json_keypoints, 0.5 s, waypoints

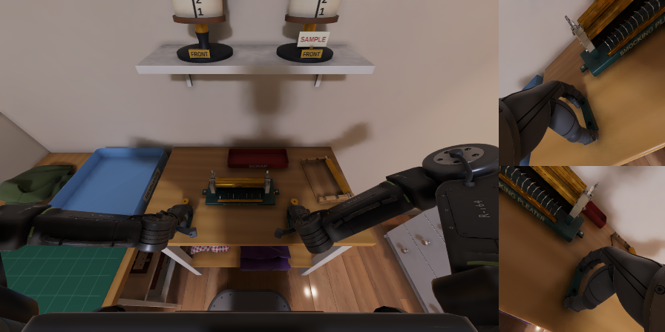R 368 -148 12, 0 0 -100, 100 -9 0, 55, tips 13 4 104, 20 74 105, 5 69 104, -8 34 54, -18 33 49. L 370 220 12, 0 0 -100, -100 -9 0, 53, tips 12 -6 105, 20 -75 105, 5 -69 105, -8 -34 52, -18 -34 47. Base. Head 0 49. Camera 131 1 587, 66 0 -75, 0 -100 0
{"right": {"points": [367.8, -148.1, 131.5, 330.5, -144.1, 11.6, 404.8, -151.2, 11.5], "thumb": [13.0, 4.0, 104.3], "index": [20.4, 73.5, 105.1], "middle": [5.1, 69.0, 104.5], "ring": [-8.4, 34.0, 54.0], "little": [-18.0, 33.0, 48.8]}, "left": {"points": [369.1, 220.2, 131.8, 333.0, 216.8, 11.6, 406.1, 223.7, 11.9], "thumb": [12.2, -6.0, 104.6], "index": [20.2, -74.9, 105.1], "middle": [5.0, -69.0, 104.9], "ring": [-8.1, -34.2, 52.0], "little": [-18.2, -33.7, 47.0]}, "base": [0.0, 0.0, 0.000], "head": [0.002, 0.852]}

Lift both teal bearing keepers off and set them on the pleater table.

{"right": {"points": [368.5, -147.5, 157.0, 324.7, -142.8, 37.1, 411.6, -151.1, 36.8], "thumb": [12.9, -3.2, 104.3], "index": [20.5, 80.3, 105.1], "middle": [5.1, 77.7, 104.5], "little": [-17.2, 32.8, 48.0]}, "left": {"points": [369.7, 220.8, 140.0, 327.7, 216.8, 19.8, 413.0, 225.0, 20.3], "thumb": [12.1, 1.3, 104.6], "index": [20.4, -81.2, 105.0], "middle": [5.0, -77.7, 104.9], "ring": [-8.1, -35.1, 51.2], "little": [-18.3, -33.7, 47.1]}, "base": [0.2, 0.0, 0.000], "head": [0.004, 0.851]}
